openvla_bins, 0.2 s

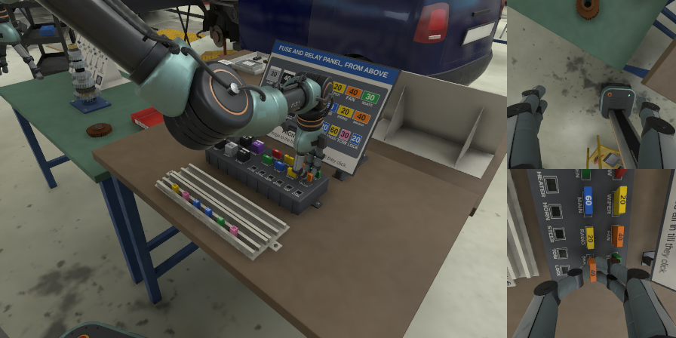R 137 11 835, 6 76 65, 67 -51 54, 2, tips 0 -9 144, 12 11 146, -12 11 146. L -732 -303 1009, -1 81 59, 96 18 -23, 126, tips 0 75 145, 12 -74 147, -12 -74 147. Base. Camera 1442, 1 -81 -59

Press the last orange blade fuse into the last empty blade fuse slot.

128 131 130 128 128 128 0 128 128 128 128 128 128 128 128 128 128 128 128 128 128 128 255 128 128 128 128 128 128 128 128 128 128 128 128
